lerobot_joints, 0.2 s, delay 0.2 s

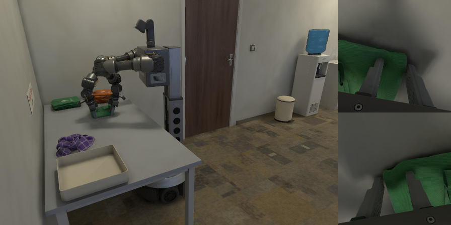R joints 88 -17 -131 54 -65 28 -26, 528 -3 798, -16 -13 -98, 17 -98 10, 35. L joints 89 -14 -122 107 -67 -25 40, 399 -28 801, 29 -3 -96, -16 98 -8, 34. Torso joints 734. Base. Camera 421 1768 1454, -26 -90 -36, -96 28 -2
{"right_j1.pos": 88.0, "right_j2.pos": -17.0, "right_j3.pos": -130.5, "right_j4.pos": 53.7, "right_j5.pos": -65.4, "right_j6.pos": 27.8, "right_j7.pos": -25.7, "right_grip.pos": 32, "left_j1.pos": 89.0, "left_j2.pos": -13.6, "left_j3.pos": -122.0, "left_j4.pos": 106.9, "left_j5.pos": -66.6, "left_j6.pos": -25.3, "left_j7.pos": 40.3, "left_grip.pos": 31, "t1.pos": 733.9, "forward.pos": 0.0, "left.pos": 0.0, "turn_left.pos": 0.0}

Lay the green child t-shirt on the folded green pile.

{"right_j1.pos": 87.7, "right_j2.pos": -16.4, "right_j3.pos": -130.5, "right_j4.pos": 53.7, "right_j5.pos": -65.0, "right_j6.pos": 28.0, "right_j7.pos": -26.2, "right_grip.pos": 22, "left_j1.pos": 88.8, "left_j2.pos": -14.0, "left_j3.pos": -121.9, "left_j4.pos": 105.5, "left_j5.pos": -66.5, "left_j6.pos": -24.2, "left_j7.pos": 39.3, "left_grip.pos": 23, "t1.pos": 733.3, "forward.pos": 0.0, "left.pos": 0.0, "turn_left.pos": 0.0}
